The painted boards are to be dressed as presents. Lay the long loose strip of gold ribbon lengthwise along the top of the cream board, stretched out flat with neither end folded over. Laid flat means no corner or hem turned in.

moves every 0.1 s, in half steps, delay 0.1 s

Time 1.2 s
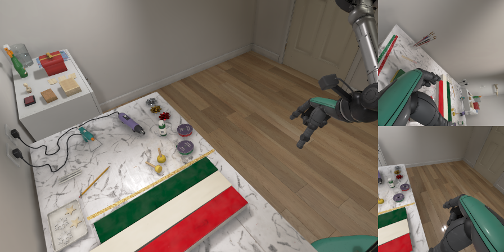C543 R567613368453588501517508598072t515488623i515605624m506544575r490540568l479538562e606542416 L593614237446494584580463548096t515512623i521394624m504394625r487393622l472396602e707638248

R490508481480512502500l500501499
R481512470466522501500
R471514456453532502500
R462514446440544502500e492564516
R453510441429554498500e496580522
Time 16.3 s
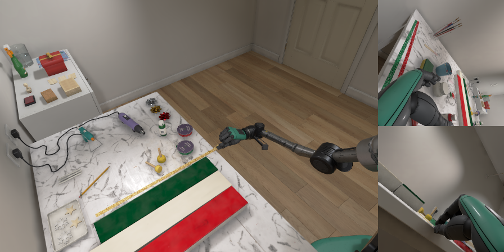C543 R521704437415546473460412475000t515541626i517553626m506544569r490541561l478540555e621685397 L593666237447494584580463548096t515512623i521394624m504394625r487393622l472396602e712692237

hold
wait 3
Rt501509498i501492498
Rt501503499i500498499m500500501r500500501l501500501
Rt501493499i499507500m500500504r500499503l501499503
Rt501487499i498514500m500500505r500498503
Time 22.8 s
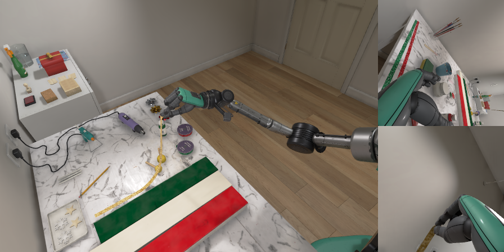C543 R469617400412540473463408487000t514540625i517552626m506544568r490541561l479540555e591658403 L593666237447494584580463548096t515512623i521394624m504394625r487393622l472396602e712692237

R450420438496502511500
R453420435494502511500
R455424429493502513500e448460454
R456428425493502513500e449464441
R459430418494502511500e451464436
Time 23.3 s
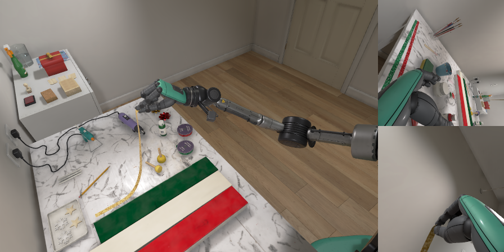C543 R457596383409530472471404492000t514540625i517552626m506544568r490541561l479540555e578646394 L593666237447494584580463548096t515512623i521394624m504394625r487393622l472396602e712692237

R465430413494502511500
R471434407496502511500
R479438403496502511500
R487446398496500511500
R495454394495500509500
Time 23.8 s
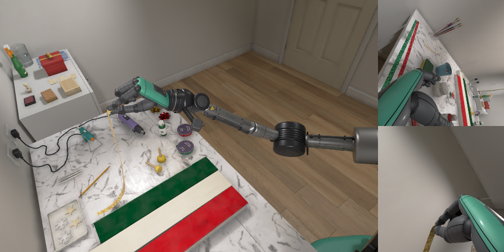C543 R449581363406521473479402497000t514540625i517552626m506544568r490541561l479540555e570638380 L593666237447494584580463548096t515512623i521394624m504394625r487393622l472396602e712692237

R504464398
R513472405e488508407
R514482424e495512411
R511492445e499508430
R506498472e501506462
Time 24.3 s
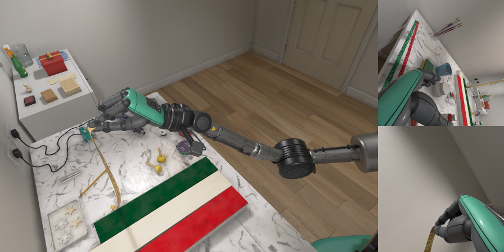C543 R450571339405516472483401499000t514540625i517552626m506544568r490541561l479540555e567637360 L593666236447494584580463548096t515512623i521394624m504394625r487393622l472396602e712692237

Re500500487
R501500503
hold
hold
hold
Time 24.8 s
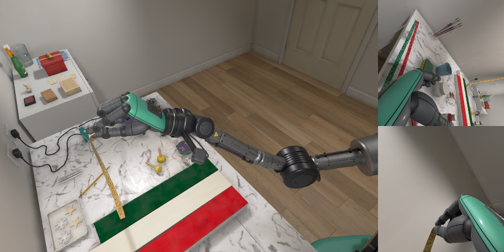C543 R451571335405516473483401499000t514540625i517552626m506544568r490541561l479540555e567638355 L593666237447494584580463548096t515512623i521394624m504394625r487393622l472396602e712692237

hold
hold
hold
hold
hold
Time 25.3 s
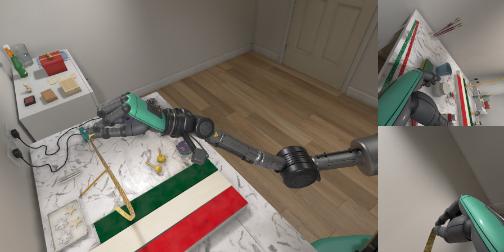C543 R451571335405516473483401499000t514540625i517552626m506544568r490541561l479540555e567638355 L593666237447494584580463548096t515512623i521394624m504394625r487393622l472396602e712692237

hold
hold
hold
hold
hold
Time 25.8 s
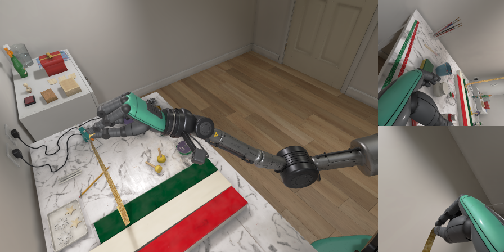C543 R451571335405516473483401499000t514540625i517552626m506544568r490541561l479540555e567638355 L593666237447494584580463548096t515512623i521394624m504394625r487393622l472396602e712692237

hold
hold
hold
hold
hold
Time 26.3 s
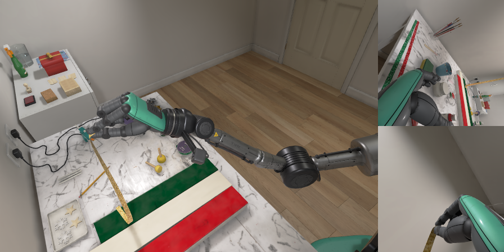C543 R451571335405516473483401499000t514540625i517552626m506544568r490541561l479540555e567638355 L593666237447494584580463548096t515512623i521394624m504394625r487393622l472396602e712692237

hold
hold
hold
hold
hold
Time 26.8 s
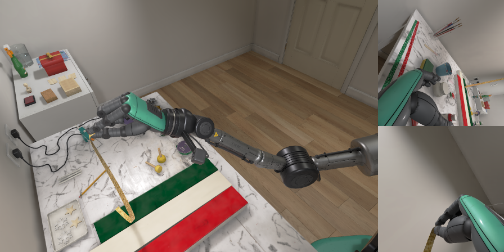C543 R451571335405516473483401499000t514540625i517552626m506544568r490541561l479540555e567638355 L593666237447494584580463548096t515512623i521394624m504394625r487393622l472396602e712692237

hold
hold
hold
hold
hold
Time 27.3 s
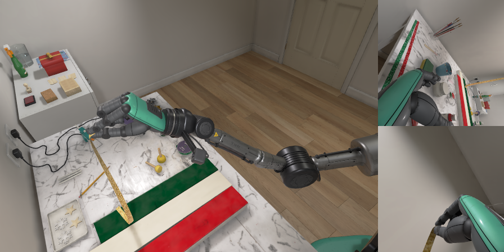C543 R451571335405516473483401499000t514540625i517552626m506544568r490541561l479540555e567638355 L593666237447494584580463548096t515512623i521394624m504394625r487393622l472396602e712692237

hold
hold
hold
hold
hold
R498488499
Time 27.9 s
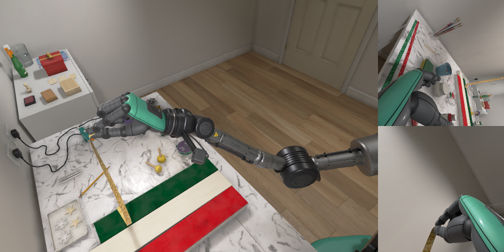C543 R451571335405516473483401499000t514540625i517552626m506544568r490541561l479540555e567638355 L593666237447494584580463548096t515512623i521394624m504394625r487393622l472396602e712692237

R499476497e496478488
R499470497e497472484
R498472495e497472484
R499472497502500501500e497472490
R499476497
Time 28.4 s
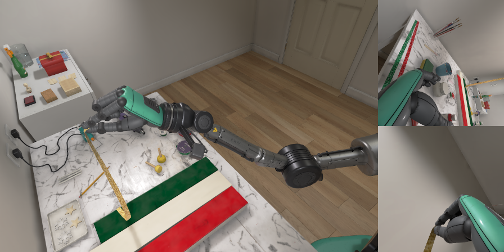C543 R450566335405516473483401499000t514540625i517552626m506544568r490541561l479540555e566633353 L593666237447494584580463548096t515512623i521394624m504394625r487393622l472396602e712692237

R498474499500500500500
R499476497
R499476497
R499478497
R498480499
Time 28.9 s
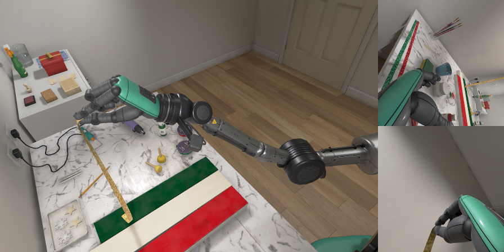C543 R450559334405517473483401499000t514540625i517552626m506544568r490541561l479540555e566625351 L593666237447494584580463548096t515512623i521394624m504394625r487393622l472396602e712692237

R498480499
R498482499
R498484499
R500486500
R502490501
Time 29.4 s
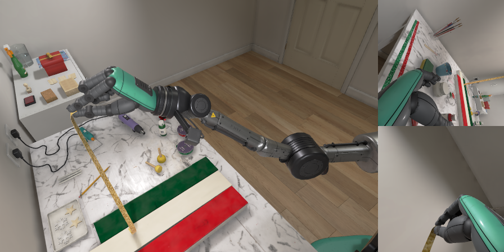C543 R449555334405517473483401499000t514540625i517552626m506544568r490541561l479540555e566620351 L593666237447494584580463548096t515512623i521394624m504394625r487393622l472396602e712692237

R507496509501498498500
R516500521
R523504531501498496500
R528508540502500494500
R536514547504498495500
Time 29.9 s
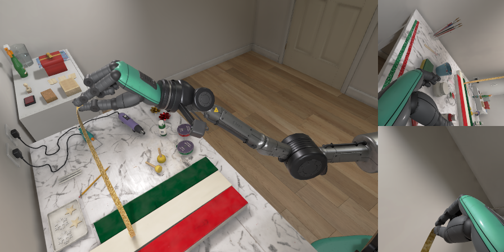C543 R453555339406519472481402498000t514540625i517552626m506544568r490541561l479540555e566625353 L593666237447494584580463548096t515512623i521394624m504394625r487393622l472396602e712692237

R541522551505498493500e501554532
R546532555505498491500
R550542556503496491500
R555548554503496491500
R560550553505496491500
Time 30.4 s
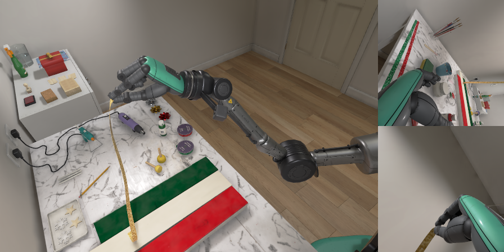C543 R465563352408526471475403494000t514540625i517552626m506544568r490541561l479540555e567641361 L593666237447494584580463548096t515512623i521394624m504394625r487393622l472396602e712692237

R562552552506496489500
R562552552506496489500
R562552547504496489500
R561550545504496489500
R558548540505496491500
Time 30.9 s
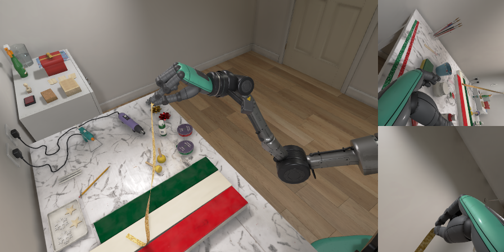C543 R479576363411534470468406489000t514540625i517552626m506544568r490541561l479540555e572653368 L593666237447494584580463548096t515512623i521394624m504394625r487393622l472396602e712692237

R553544536505496491500
R546538531503496492500
R539532527503496492500
R533528520
R526522516502498494500
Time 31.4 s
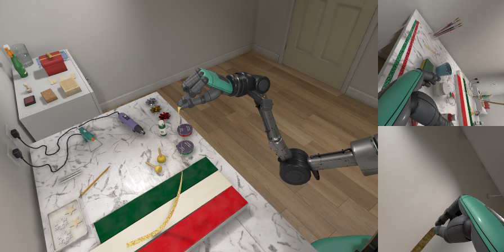C543 R493587372414541469462409485000t514540625i517552626m506544568r490541561l479540555e578663373 L593666237447494584580463548096t515512623i521394624m504394625r487393622l472396602e712692237

R514512509
hold
hold
hold
hold
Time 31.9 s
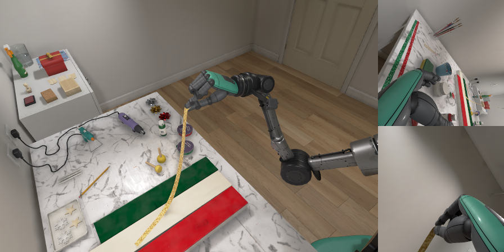C543 R496590374415543469460410484000t514540625i517552626m506544568r490541561l479540555e579665374 L593666237447494584580463548096t515512623i521394624m504394625r487393622l472396602e712692237

hold
hold
hold
hold
hold
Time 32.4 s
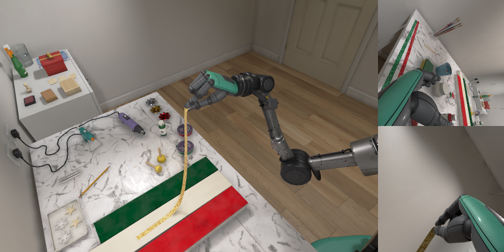C543 R496590374415543469460410484000t514540625i517552626m506544568r490541561l479540555e579665374 L593666237447494584580463548096t515512623i521394624m504394625r487393622l472396602e712692237

hold
hold
hold
hold
hold
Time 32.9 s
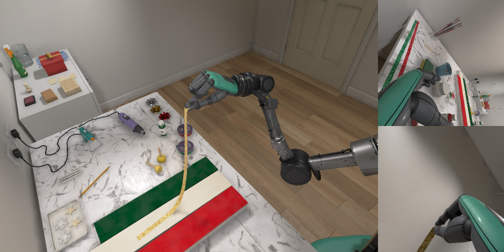C543 R496590374415543469460410484000t514540625i517552626m506544568r490541561l479540555e579665374 L593666237447494584580463548096t515512623i521394624m504394625r487393622l472396602e712692237

hold
R511512506
R523528512503500499500
R533544520
R542556525501500498500
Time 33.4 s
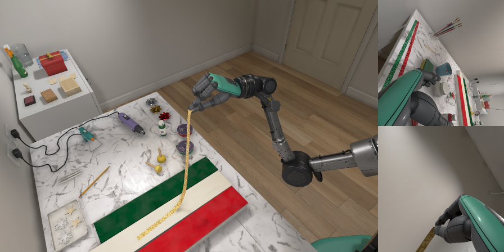C543 R500595376415544469460410483000t514540625i517552626m506544568r490541561l479540555e582670374 L593666237447494584580463548096t515512623i521394624m504394625r487393622l472396602e712692237

R551570531501500496500
R558580533
R561584537501498496500
R563586537502498494500
R561586537
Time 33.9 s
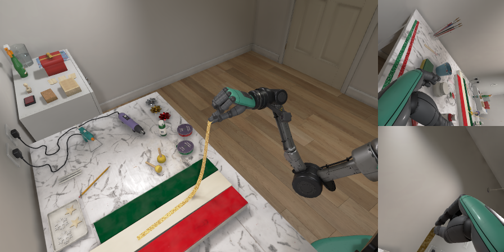C543 R515616385416546470458411482000t514540625i517552626m506544568r490541561l479540555e596684371 L593666237447494584580463548096t515512623i521394624m504394625r487393622l472396602e712692237

R559588536504500495500
R559588536
R559590536501498496500
R558590535501498496500
R556592535502500494500
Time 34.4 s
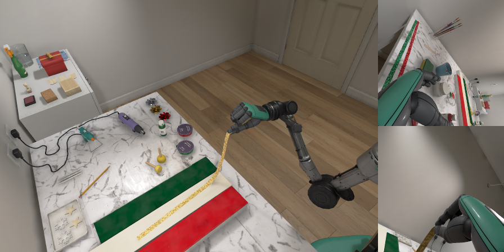C543 R529636393417548471456412481000t514540625i517552626m506544568r490541561l479540555e609692366 L593666237447494584580463548096t515512623i521394624m504394625r487393622l472396602e712692237

R554594532
R554594532501498496500e550516478
R553596531503498497500e544512477
R549596530e543510479
R545600529e536506481
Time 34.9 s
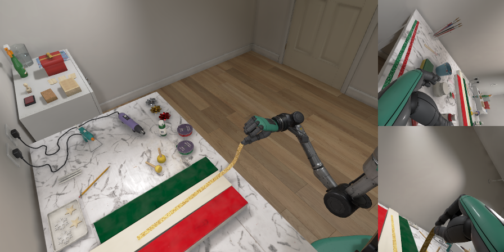C543 R544663402419551472453414479000t514540625i517552626m506544568r490541561l479540555e625698358 L593666237447494584580463548096t515512623i521394624m504394625r487393622l472396602e712692237

R544600526e507500473
R541600523e475494468
R536598519e459490473
R528588516e459490485
R523576514e475494498
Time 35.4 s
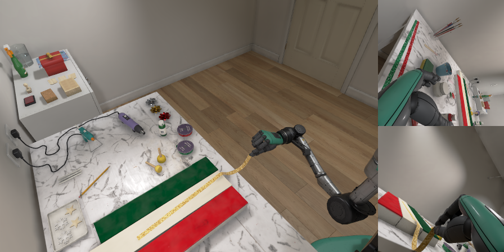C543 R553687408419551472453414479000t514540625i517552626m506544568r490541560l479540555e623697352 L593666237447494584580463548096t515512623i521394624m504394625r487393622l472396602e712692237

R516558510e494498504
R513542507
R507522505t501502499i500499499m500500501r499500501l500500501
Rt501494499i499508500m500500504r500499503l500499502
Rt501488500i498513500m500500506r500498503l500499504
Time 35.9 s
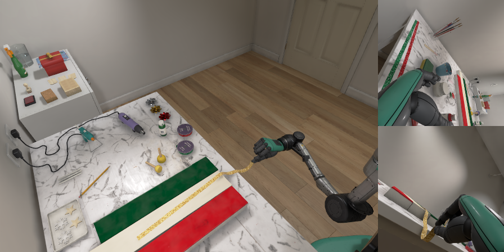C543 R556698411419552472453414479000t514539624i517554626m506544570r490541562l479540556e621696352 L593666237447494584580463548096t515512623i521394624m504394625r487393622l472396602e712692237

Rt500487500i498513500r500499503l500499503
Rt500492500r500500502
Rl500500501
Rr500501501
hold
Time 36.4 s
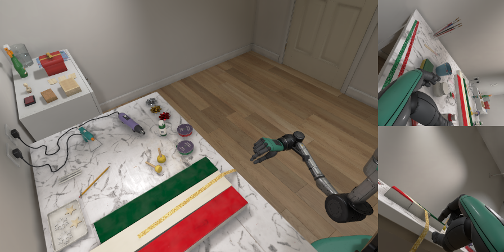C543 R556698411419552472453415478012t515528624i515566626m506544574r490540565l478539559e621696352 L593666237447494584580463548096t515512623i521394624m504394625r487393622l472396602e712692237

Rr500500501
hold
hold
hold
hold
